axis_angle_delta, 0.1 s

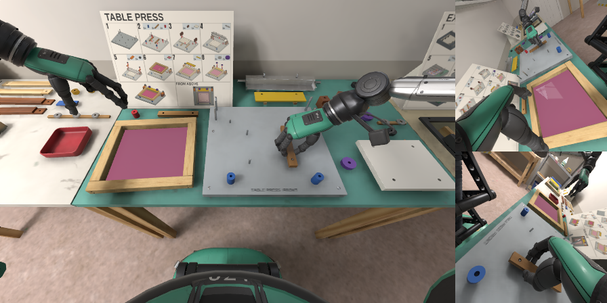R 422 -183 45, 1 0 -100, 2 100 0, 17, tips 16 32 124, 23 63 125, 7 64 124, -10 43 56, -22 41 51. L 480 328 158, 0 0 -100, -26 97 0, 96, tips 15 12 123, 24 -105 124, 6 -106 125, -10 -40 66, -21 -39 60. Base. Head 0 46. Camera 144 0 440, 57 0 -82, 0 -100 0

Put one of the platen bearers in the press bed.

right position: 0.0 -0.1 -1.0; rotation: 0.97 -0.08 -0.23 0.5; gripper: 0.1; thumb: 0.3 1.9 -0.6; index: -0.1 -0.9 -0.3; middle: -0.1 -0.9 -0.4; ring: 0.0 0.0 0.0; little: 0.1 -0.1 0.1
left position: 0.0 0.0 0.0; thumb: 0.0 0.0 0.0; index: -0.1 0.0 0.0; middle: 0.0 0.0 0.0; ring: 0.0 -0.1 0.1; little: 0.1 0.1 0.1
